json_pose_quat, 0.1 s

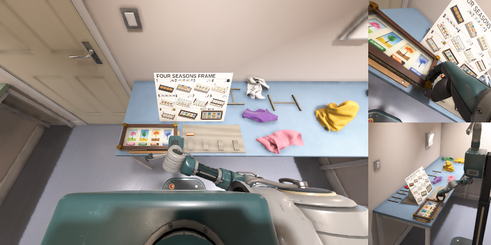R 313 55 833, 2 1 -100, 100 2 2, 21, tips 15 29 125, 23 66 125, 6 66 125, -10 40 66, -22 39 60. Base. Head 0 62. Camera 116 -2 1495, 47 0 -88, 0 -100 0
{"arm": {"position": [0.313, 0.055, 0.833], "rotation": [0.004, 0.699, 0.715, 0.008], "gripper": 0.021, "thumb": [0.015, 0.029, 0.125], "index": [0.023, 0.066, 0.125], "middle": [0.006, 0.066, 0.125], "ring": [-0.010, 0.040, 0.066], "little": [-0.022, 0.039, 0.060]}, "base": [0.000, 0.000, 0.000], "head": [0.001, 1.081]}

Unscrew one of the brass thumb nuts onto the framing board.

{"arm": {"position": [0.312, 0.055, 0.833], "rotation": [0.002, 0.672, 0.741, 0.008], "gripper": 0.017, "thumb": [0.015, 0.033, 0.124], "index": [0.023, 0.063, 0.125], "middle": [0.006, 0.064, 0.125], "ring": [-0.010, 0.040, 0.065], "little": [-0.021, 0.039, 0.059]}}
